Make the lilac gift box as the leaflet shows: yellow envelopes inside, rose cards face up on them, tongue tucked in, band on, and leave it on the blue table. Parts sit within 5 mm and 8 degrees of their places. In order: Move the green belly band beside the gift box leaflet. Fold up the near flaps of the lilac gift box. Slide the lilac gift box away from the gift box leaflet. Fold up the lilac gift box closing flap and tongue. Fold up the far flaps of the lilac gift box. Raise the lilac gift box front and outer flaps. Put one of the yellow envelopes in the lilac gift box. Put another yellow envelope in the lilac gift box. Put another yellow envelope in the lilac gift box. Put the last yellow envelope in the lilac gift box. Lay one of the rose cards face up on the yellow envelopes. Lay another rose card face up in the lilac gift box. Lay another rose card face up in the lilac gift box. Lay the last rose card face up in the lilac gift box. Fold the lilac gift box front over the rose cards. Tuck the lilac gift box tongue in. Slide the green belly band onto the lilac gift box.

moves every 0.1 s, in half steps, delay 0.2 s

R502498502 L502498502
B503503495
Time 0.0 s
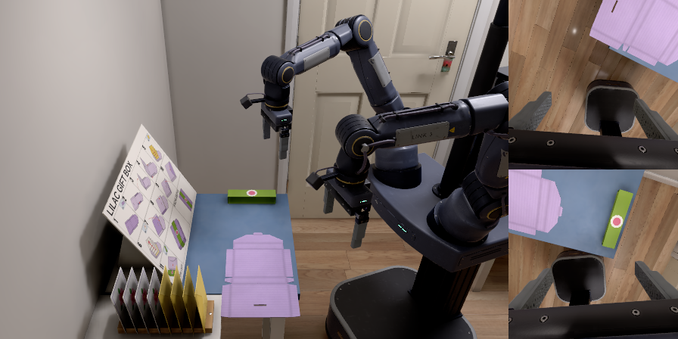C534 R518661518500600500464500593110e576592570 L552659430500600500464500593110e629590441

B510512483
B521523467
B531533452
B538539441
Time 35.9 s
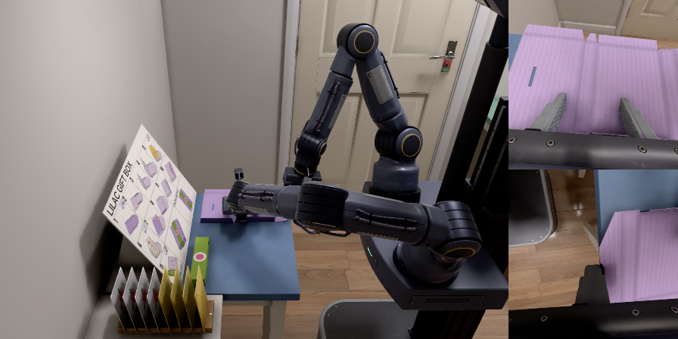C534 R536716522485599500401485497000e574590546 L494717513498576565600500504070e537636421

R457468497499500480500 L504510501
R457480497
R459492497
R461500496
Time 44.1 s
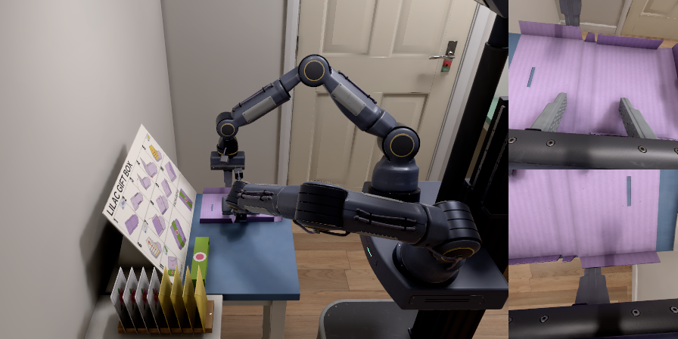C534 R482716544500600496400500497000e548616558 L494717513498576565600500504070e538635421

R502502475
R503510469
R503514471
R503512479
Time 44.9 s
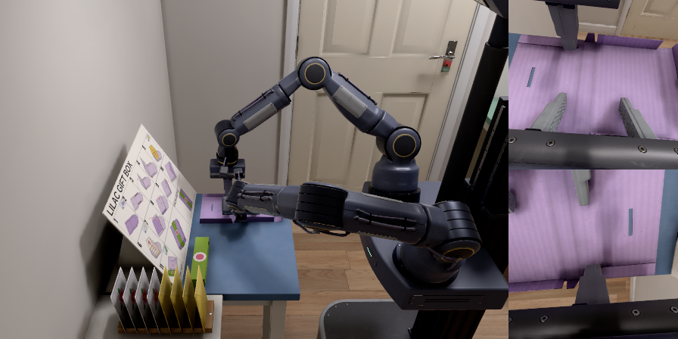C534 R482717535500600500400500497000e546616552 L494717513498576565600500504070e538635421

R500468514 L504506501
R501458520 L504488499
R501458518500504500524 L510470500498500500460
R500472512504524497500 L545460502500500500460
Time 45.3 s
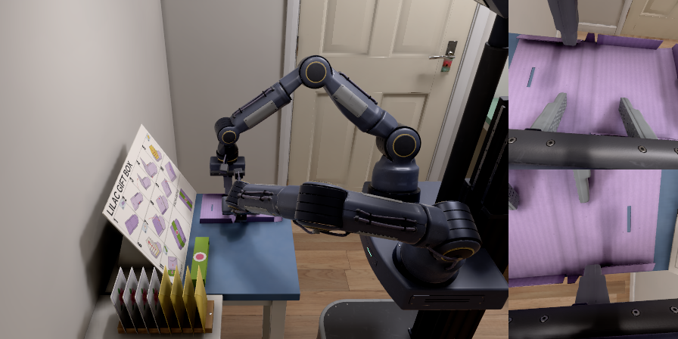C534 R482715537500600500400500497000e547615552 L494717513498576565600500504070e538635421

R497488505507548493500 L582470502500500500460
R494498501509560490500 L600482501500500500460
R494500503509562492500 L589490501500500500462
R496500501509562492500 L563504501
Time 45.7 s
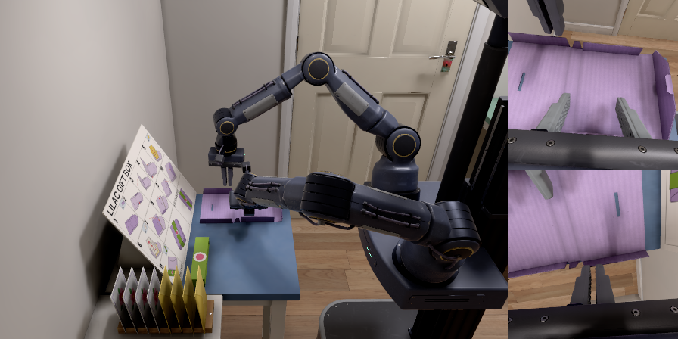C534 R482709539502600502401502514013e548613551 L502712514498577564600500504054e541628419

R496500501509562492500 L533522501
R494500501509562492500 L512538500
R494500501509562492500 L504542499
R496498501509564492500 L502530500
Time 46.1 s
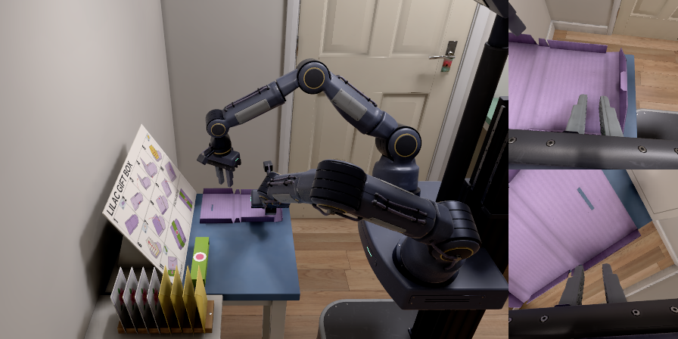C534 R480709540510599506417505555024e545616546 L515712514498577564600500504016e544622419

R496498499509562492500
R496500501509564492500
R494500499507562493500
R494500501507562493500
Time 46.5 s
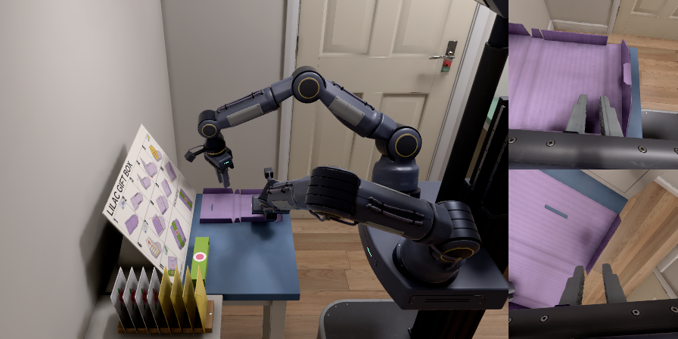C534 R479709540518598506449504586024e541621542 L515717514498576565600500504016e542625419

R496500499507558493500
R498500500505536495500
hold
R502498500500502500500
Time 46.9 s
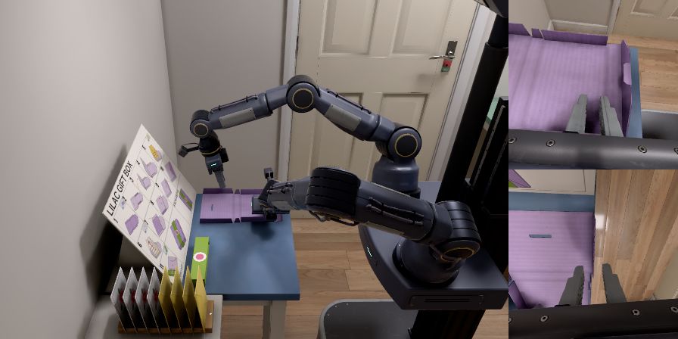C534 R477709540525597501490501600024e538628540 L515717514498576565600500504016e542625419

hold
R502504500500500500500
R502528502
R502550502500502500500
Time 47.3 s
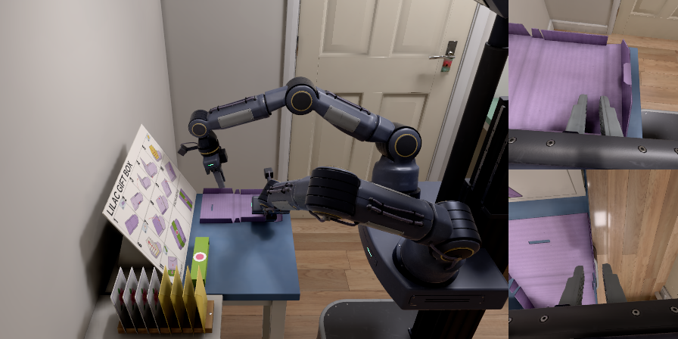C534 R477709539526597501497500600024e537629540 L515717514498576565600500504016e542626419

R502542502
hold
hold
R502498500500500500493
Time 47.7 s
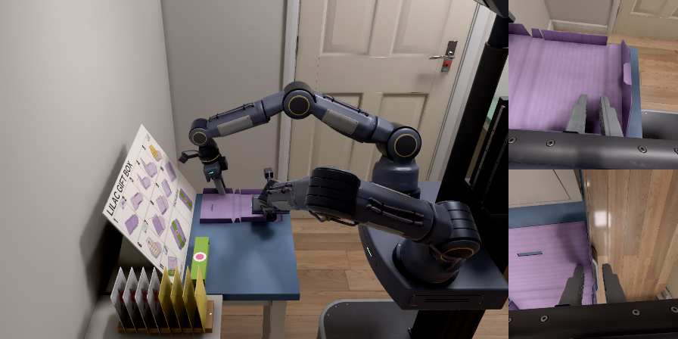C534 R477717540526597500498500600024e536632540 L515717514498576565600500504016e542626419

R502498500
hold
hold
R502498500500500500493
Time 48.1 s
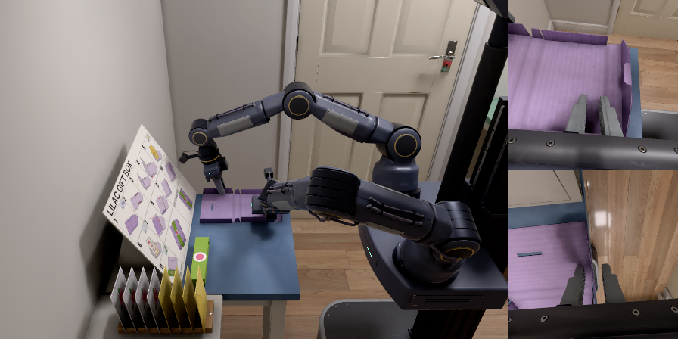C534 R477717540526597500498500600017e536632540 L515717514498576565600500504016e542626419

hold
R502498500500500500496
hold
R502500500500500502497
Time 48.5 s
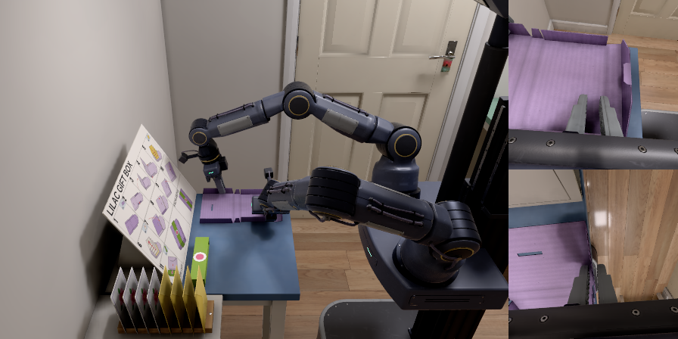C534 R477717540526597500498500600004e536632540 L515717514498576565600500504016e542626419

hold
hold
R504490501501500516500e522454496
R506480501500500536500
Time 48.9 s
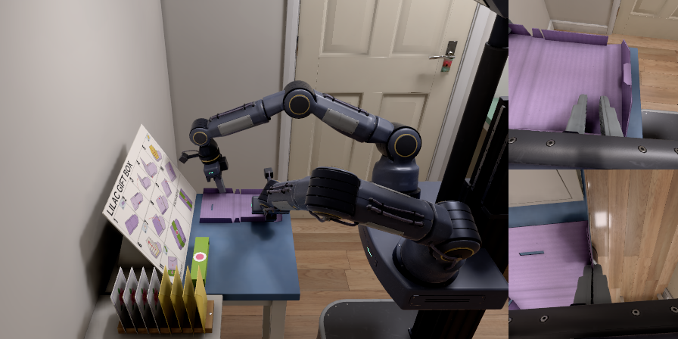C534 R478717540526597500498500600001e536632540 L515717514498576565600500504016e542626419

R512470500499500553500
R514466500498500559500
R518466501499500563500
R522466500499500567500
